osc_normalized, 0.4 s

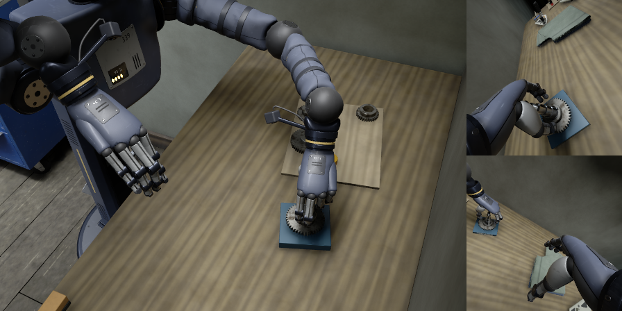R 462 -275 1149, 0 0 -100, 100 0 0, 96, tips 15 -12 123, 21 106 124, 4 106 125, -13 107 122, -28 104 102. L 641 -10 887, 0 0 -100, -43 90 0, 53, tips 16 -10 125, 24 -78 126, 7 -79 126, -10 -42 57, -22 -41 52. Base. Camera 917 -568 1683, -45 53 -72, 80 60 -5

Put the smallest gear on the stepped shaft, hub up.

[0.000, 0.000, 0.000, 0.000, 0.000, 0.000, -1.00, 0.000, 0.000, 0.000, 0.000, 0.000, 0.000, 0.000, 0.000, 0.000, 0.000, 0.000, 0.000, 0.000, 0.000, 0.000, -0.019, 0.147, 0.455, -0.002, -0.001, -0.041, -0.25, -0.005, -0.010, 0.003, -0.003, -0.007, -0.003, 0.000, -0.008, -0.003, 0.001, 0.003, 0.023, 0.000, 0.003, 0.023, 0.000, 0.000, 0.000]
